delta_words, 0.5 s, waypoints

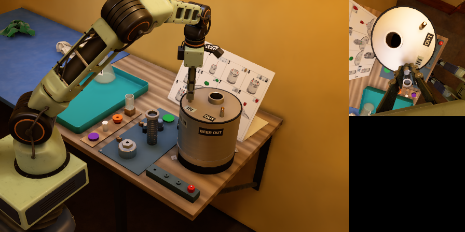R 90 755 1159, 0 100 2, -4 2 -100, 22. Base. Camera 1813, 3 60 80, 100 -5 0

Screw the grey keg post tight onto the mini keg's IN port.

R down 5 ccw 22 close 14 B500500500
